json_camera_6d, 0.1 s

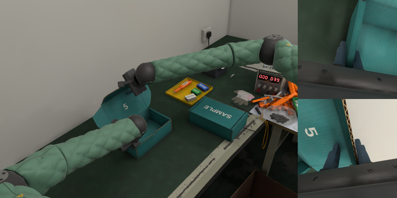R -107 -49 1112, -47 25 85, -53 -84 -5, 34. L -101 217 1058, -24 55 80, 70 -48 54, 9. Base. Camera 1557, -10 -80 -59
{"right": {"position": [-0.107, -0.049, 1.112], "rotation": [-0.705, 0.476, -0.526, -0.535, -0.844, -0.047], "gripper": 0.034}, "left": {"position": [-0.101, 0.217, 1.058], "rotation": [-0.676, -0.688, 0.263, 0.695, -0.478, 0.537], "gripper": 0.009}, "base": [0.000, 0.000, 0.000]}

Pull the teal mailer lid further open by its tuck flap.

{"right": {"position": [-0.094, -0.070, 1.077], "rotation": [-0.705, 0.472, -0.529, -0.617, -0.776, 0.131], "gripper": 0.034}, "left": {"position": [-0.101, 0.223, 1.063], "rotation": [-0.669, -0.705, 0.236, 0.694, -0.479, 0.537], "gripper": 0.008}, "base": [0.000, 0.000, 0.000]}
